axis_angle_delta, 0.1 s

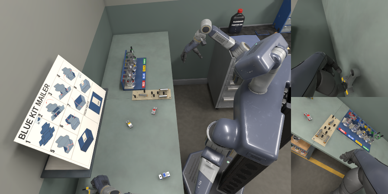R 421 -366 243, -23 -11 -97, 87 41 -26, 96, tips 15 -12 123, 21 106 124, 4 106 125, -13 107 122, -28 104 102. L 537 590 55, 49 42 -77, -66 75 0, 15, tips 15 -26 125, 15 -68 126, 6 -44 74, -10 -40 66, -22 -39 59. Base. Camera 115 623 1074, 39 -51 -77, -85 -51 -9

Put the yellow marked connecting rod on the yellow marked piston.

right position: 0.0 0.0 0.0; rotation: 0.87 0.49 -0.06 0.1
left position: 0.6 0.5 -0.9; gripper: 1.5; thumb: 0.0 0.0 -0.1; index: 0.0 0.0 0.0; middle: 0.0 0.0 0.0; ring: 0.0 0.0 0.0; little: 0.0 0.0 0.0
base: 0.0 0.0 0.0
